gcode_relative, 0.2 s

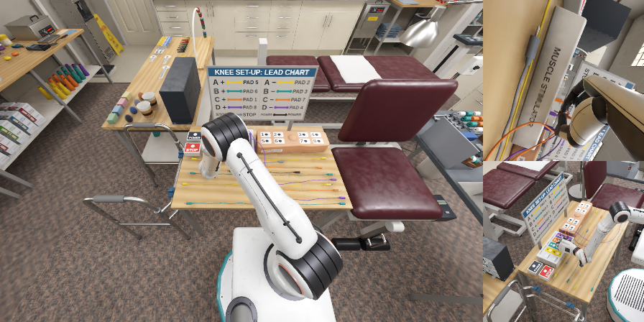R 705 171 96, 50 -83 -26, 86 50 8, 0, tips 26 53 155, 27 79 157, 9 65 88, -15 62 78, -32 60 71. Base. Head 0 54. Camera 15 158 864, 58 0 -81, 0 -100 0

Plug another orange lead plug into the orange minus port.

M100 (middle) 0.0 0.6 1.0
M100 (ring) -0.4 -0.5 1.1
